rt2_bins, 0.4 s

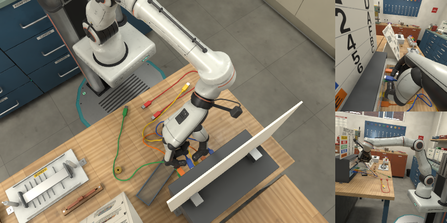R 728 -177 142, 45 -21 -87, -37 -93 3, 7, tips 24 46 154, 25 86 155, 9 62 103, -14 58 93, -30 55 84. Base. Camera 838 -335 955, -31 26 -91, 71 70 -4

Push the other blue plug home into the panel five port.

0 123 129 127 116 131 132 241 128 128 128 128 128 129 127 128 129 128 128 128 128 128 128 128 128 128
